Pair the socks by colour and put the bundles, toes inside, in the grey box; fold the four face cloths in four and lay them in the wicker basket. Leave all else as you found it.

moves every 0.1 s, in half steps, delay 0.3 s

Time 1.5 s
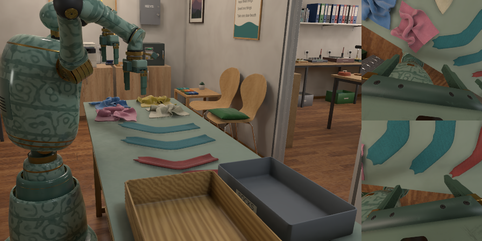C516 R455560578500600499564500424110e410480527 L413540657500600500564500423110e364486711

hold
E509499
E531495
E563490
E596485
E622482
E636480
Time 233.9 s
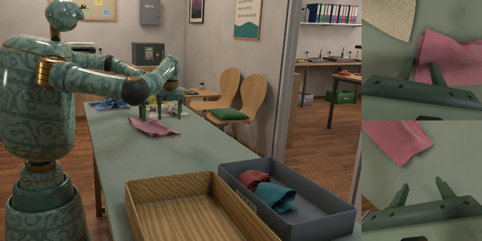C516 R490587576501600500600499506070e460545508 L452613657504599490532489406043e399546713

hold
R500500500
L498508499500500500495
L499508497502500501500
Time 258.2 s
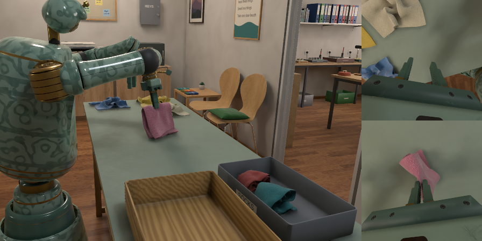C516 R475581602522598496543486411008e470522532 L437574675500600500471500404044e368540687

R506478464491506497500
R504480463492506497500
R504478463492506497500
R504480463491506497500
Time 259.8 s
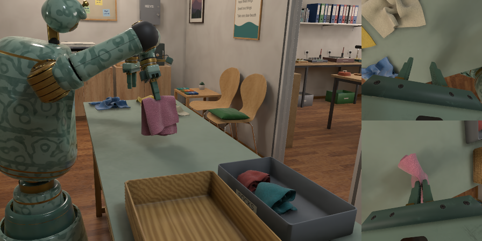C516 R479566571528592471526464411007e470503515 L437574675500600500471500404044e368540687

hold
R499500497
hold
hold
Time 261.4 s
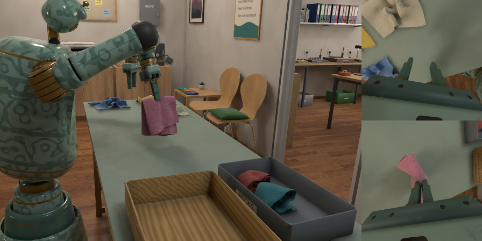C516 R479566571528591471526463411007e470503515 L437574675500600500471500404044e368540687

hold
hold
hold
R509488463498502499500
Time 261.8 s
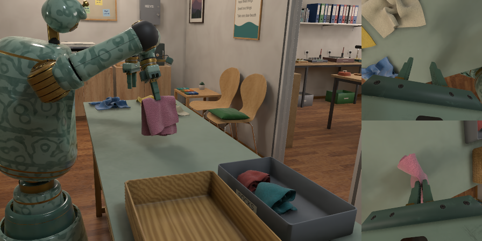C516 R479566571528591471526463411007e470503515 L437574675500600500471500404044e368540687

R518478428496502499500
R518474415496502499500
R518474415496502499500
R518476415494502498500e501492422
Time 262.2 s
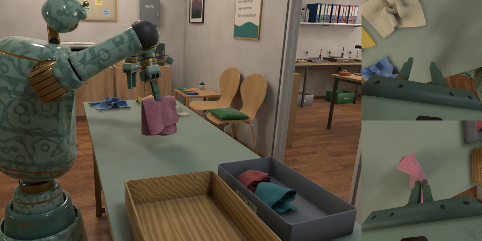C516 R481565566528591470526463411007e471501508 L437574676500600500471500404044e368540687

R518478415494502498500e497494423
R518478415494502498500e491490423
R517478415494502498500e488494424
R517480415494502498500
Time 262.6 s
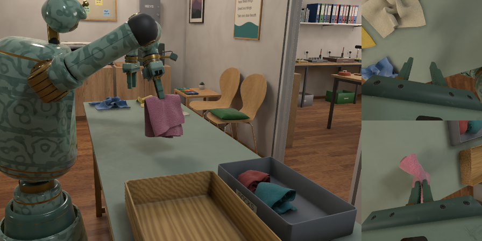C516 R485560547529590468524460411007e471498491 L437574675500600500471500404044e368540687

R518484415494504498500
R518486415
R517488413496502499500
R517488415494502498500
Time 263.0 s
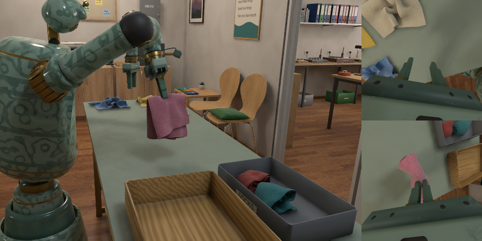C516 R489556529529589465523458412007e468498474 L437574675500600500471500404044e368540687

R517490415494502498500e475522430
R517494415494502498500e475528432
R517496413494502498500e471530435
R515498412492502497500
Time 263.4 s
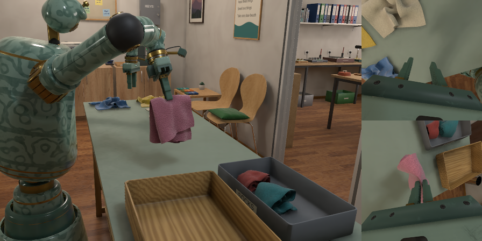C516 R493553510529588462521456413007e462502457 L437574675500600500471500404044e368540687

R516498410492502497500
R516498410492502497500
R516498410
R515500408492502497500
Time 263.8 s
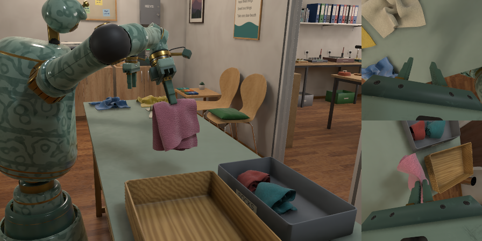C516 R496553491530586459520453414007e455509443 L437574675500600500471500404044e368540687

R515498408493502496500
R514498410493500496500
R514498410492500497500
R514498410492502497500
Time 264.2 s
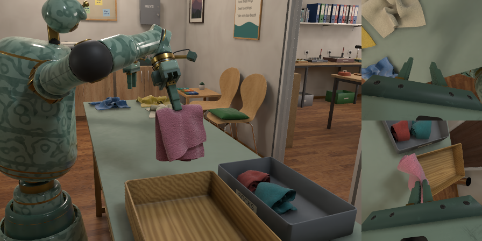C516 R500553471530584456518449416007e446519432 L437574675500600500471500404044e368540687

R515498412492502497500
R516498417492502497500
R515498419493502496500
R515498420493502496500
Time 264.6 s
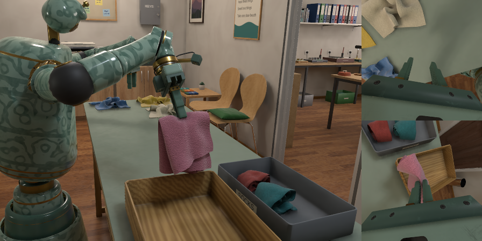C516 R503553452531583453517446417007e439530425 L437574675500600500471500404044e368540687

R517498421492500497500
R516500423492500497500
R516502423
R518504424495500496500
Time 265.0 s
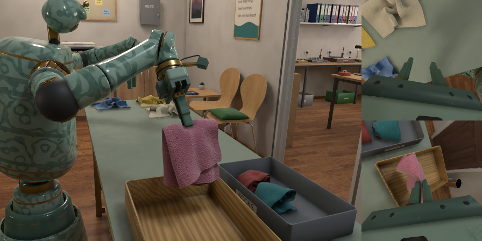C516 R506553434531580449516443419007e433536422 L437574675500600500471500404044e368540687

R518506424493500496500
R517506426492502497500
R516508427494502498500
R518510430495500496500
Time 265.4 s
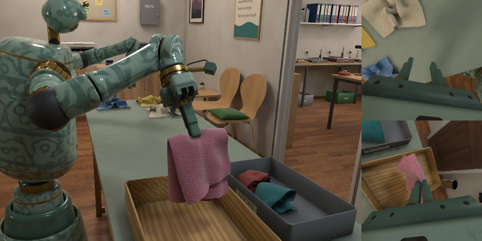C516 R510554418532578447515440421007e430540420 L437574675500600500471500404044e368540687

R516512434493500496500
R513512437
R513514443494500498500
R511514451494500498500
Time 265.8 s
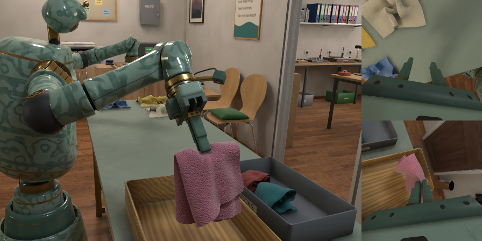C516 R513557402532576444514438423007e428541420 L437574675500600500471500404044e368540687

R510514459495500496500
R508518465495500496500e499508502
R506520470e502510501
R507522475
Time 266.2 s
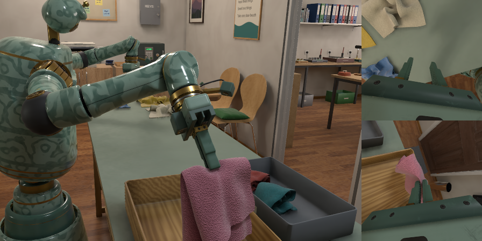C516 R516560391533575442513436425007e428541420 L437574675500600500471500404044e368540687

R505526479
R504528482
R502528488
R500516494
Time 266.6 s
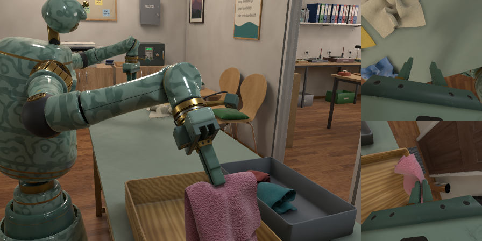C516 R517565384533573441512434426007e428542420 L437574675500600500471500404044e368540687

R499504497
hold
hold
E498500
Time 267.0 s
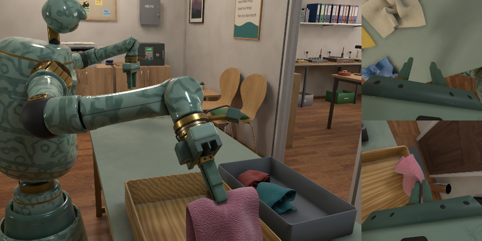C516 R518570382533573441512434426007e428543420 L437574675500600500471500404044e368540687

E485498
E458492
E424486
E394480
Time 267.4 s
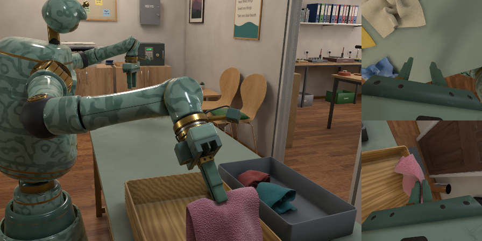C516 R518570382534573441512434426007e428543420 L437574675500600500471500404044e368540687

E375476
E370475
E379477
E404481
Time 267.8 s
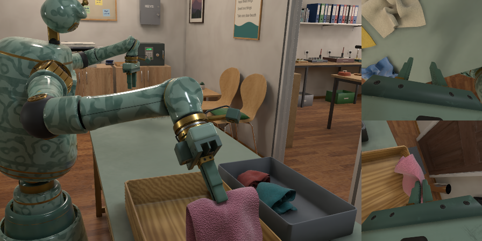C516 R518570382534573441512434426007e428543420 L437574675500600500471500404044e368540687

E439488
hold
hold
hold
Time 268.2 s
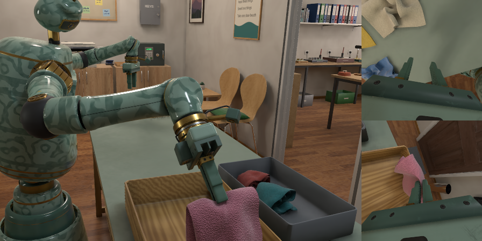C516 R518570382534573441512434426007e428543420 L437574675500600500471500404044e368540687

hold
hold
hold
R505502485497500499500
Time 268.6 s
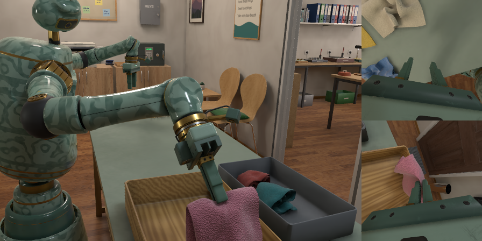C516 R518570382534573441512434426007e428543420 L437574675500600500471500404044e368540687

R511506473496502498500
R511510473496502498500
R505510482494500499500
R501512494
R499514506497500499500
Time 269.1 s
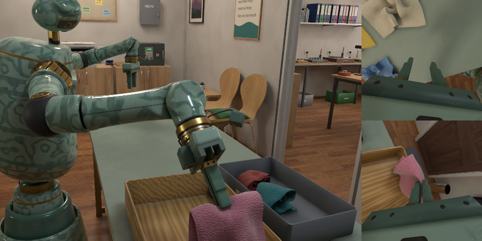C516 R520572378533572439511433427007e430541420 L437574675500600500471500404044e368540687

R494516513496502498500
R493518519
R491518523
R491518523497500499500
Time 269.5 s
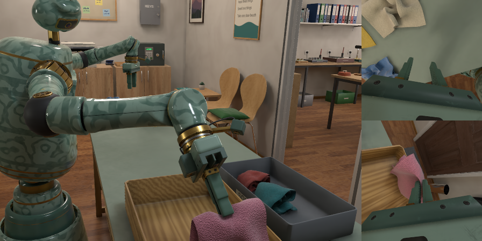C516 R520575378534570437511430429007e429542420 L437574675500600500471500404044e368540687

R493518522
R491520520
R490518518
R492516517503500501500
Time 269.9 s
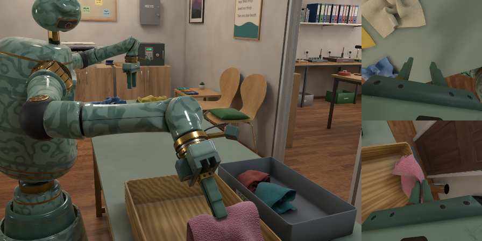C516 R518579383534568436510429430007e427544420 L437574675500600500471500404044e368540687

R493518519
R493518519
R493516519503500501500
R493516519
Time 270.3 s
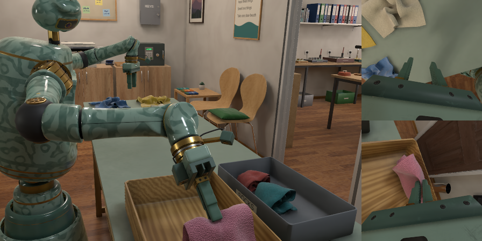C516 R517584387534569436510430429007e425545419 L437574675500600500471500404044e368540687

R492518517501500502500
R494518516501498502500
R497510509
hold
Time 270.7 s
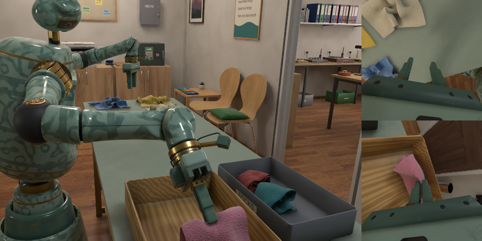C516 R515587391534570437511431428007e424545419 L437574675500600500471500404044e368540687

R498498501
hold
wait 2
R498506508503500501500
R494512516506500501500
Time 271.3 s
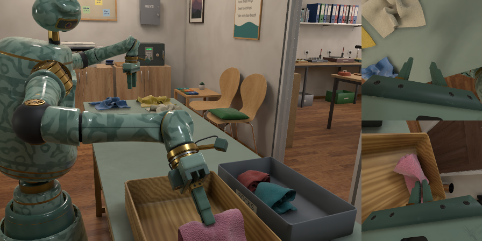C516 R515589393534571438512431428007e424546419 L437574675500600500471500404044e368540687

R493514519507500503500
R493514519507498503500
R494516516507498503500
R494518516508500502500
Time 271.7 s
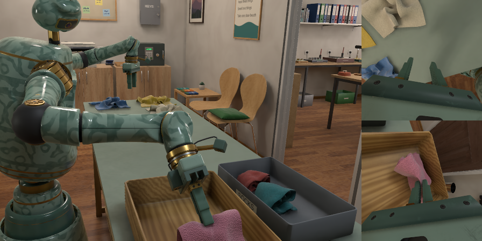C516 R514591396533573440512434426007e424546419 L437574675500600500471500404044e368540687

R495516518508500502500
R494516516506498501500
R493516514507498503500
R494518513507498503500
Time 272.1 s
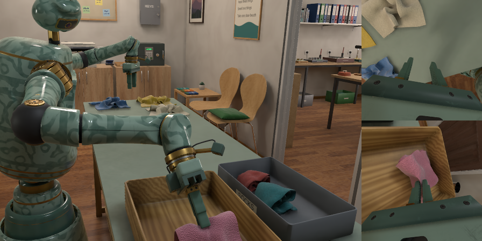C516 R513595399532577444514438423007e423546419 L437574675500600500471500404044e368540687

R495518515509498503500
R494518513512498504500e499490498
R496518512515498505500
R496518512515496505500
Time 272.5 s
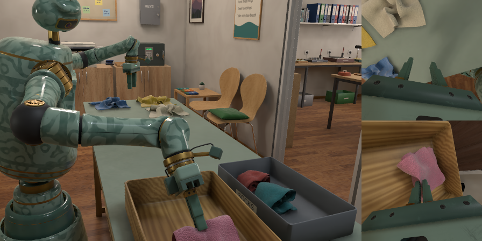C516 R512599403532580449516442420007e423546419 L437574675500600500471500404044e368540687

R495518510518496505500
R495520510518496505500
R497520509518496505500
R497520509518496505500
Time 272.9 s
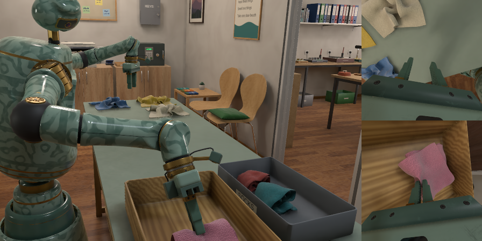C516 R511604405530586459520453414007e423544419 L437574675500600500471500404044e368540687

R497514507
R498506501504500502500
hold
hold
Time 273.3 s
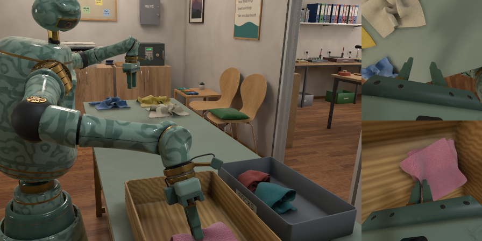C516 R510607407528591469523463410007e424544419 L437574675500600500471500404044e368540687

R498502501500500500505
R497502502500500500516
R497500502
R498496504500500500511
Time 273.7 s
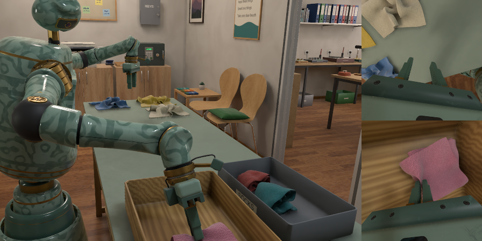C516 R510607407527591469523463410012e424544419 L437574675500600500471500404044e368540687

R497494507
R495492508500500500504
R495486510502500503500
R495478515505498504500
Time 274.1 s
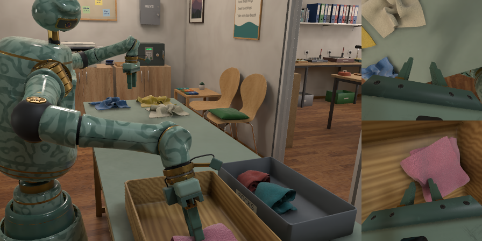C516 R510607408527591469523463410034e423544419 L437574675500600500471500404044e368540687

R495466518506498506500
R494456516506500506503
R496454512505500508500
R497456507504498509500
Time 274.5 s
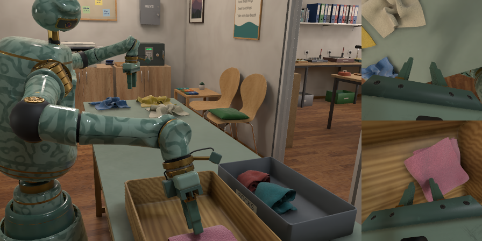C516 R509602411525593472525466409038e423544419 L437574675500600500471500404044e368540687

R501458502505498511500
R503458501505500511503
R504458499503500512500
R506458498504500514500
